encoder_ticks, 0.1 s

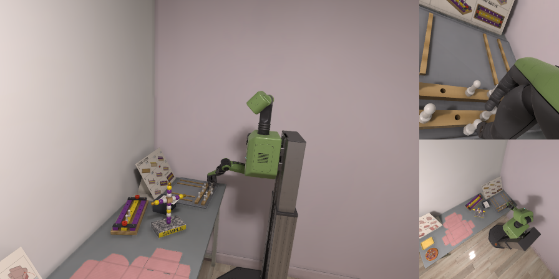R joints -22 33 134 -86 57, 347 -311 82, 0 0 -100, 80 -60 0, 9, tips 15 29 124, 15 64 126, 7 43 74, -10 41 66. Torso joints 736. Base. Camera 175 1384 895, 12 -96 -26, -99 -14 6
1798,2426,3572,1073,2697,9,15,29,124,15,64,126,7,43,74,-10,41,66,736,0,0,2048

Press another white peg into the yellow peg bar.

1799,2422,3571,1072,2694,10,15,30,125,15,64,126,7,43,74,-10,41,66,736,0,0,2048
